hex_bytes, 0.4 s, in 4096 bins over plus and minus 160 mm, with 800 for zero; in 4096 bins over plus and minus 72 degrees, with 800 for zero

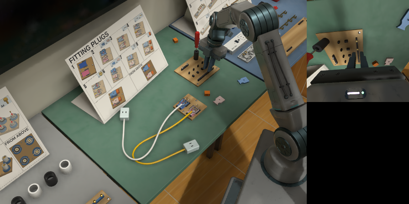R 207 1125 1153, -15 98 -15, 71 0 -70, 12. Base. Camera 1932, -2 76 65, 100 2 0

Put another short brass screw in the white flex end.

81A7FE868800800800E36800800800
